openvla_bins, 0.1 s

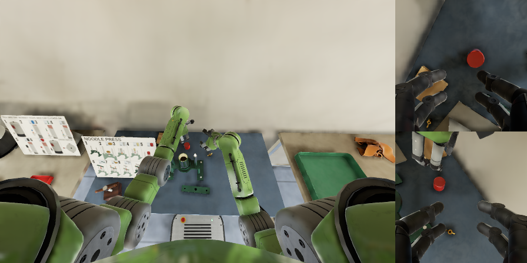R 55 49 791, -32 1 95, 57 -80 20, 47, tips 18 -32 146, 18 31 146, -18 32 147, -18 -32 146. L -108 33 895, -7 49 87, 51 77 -39, 43, tips 18 30 147, 18 -29 146, -18 -29 146, -18 30 146. Base. Head 0 54. Camera 888, 0 -58 -81

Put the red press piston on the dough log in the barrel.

141 132 140 134 138 134 95 128 128 128 128 128 128 128 128 128 128 128 128 135 137 136 122 132 128 88 128 128 128 128 128 128 128 128 128 128 128 128 128 128 128 128 128
